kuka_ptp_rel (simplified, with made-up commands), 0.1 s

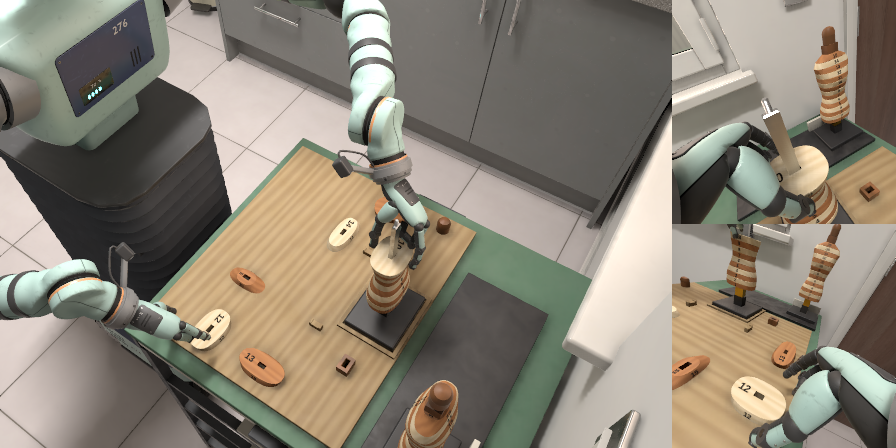R joints 0 36 -4 130 62 -79 61, 403 -223 67, 2 45 -89, 100 -5 0, 45, tips 13 0 104, 13 79 105, 6 36 63. L joints 89 39 -75 76 80 -53 88, 655 9 207, 0 -45 -89, -100 1 0, 38, tips 13 -5 105, 12 -74 106, 6 -38 53. Torso joints 226. Base. Camera 856 -448 983, -32 48 -82, 83 55 -1

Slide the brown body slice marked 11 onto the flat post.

L: PTP_REL {A1 -0.45, A2 2.26, A3 0.49, A4 1.77, A5 1.17, A6 0.00, A7 -1.51}
L: GRIP(45.1)
L: SET_index({index_x 0.0, index_y -1.0, index_z 0.1})
L: SET_middle({middle_x 0.0, middle_y 1.0, middle_z 1.1})
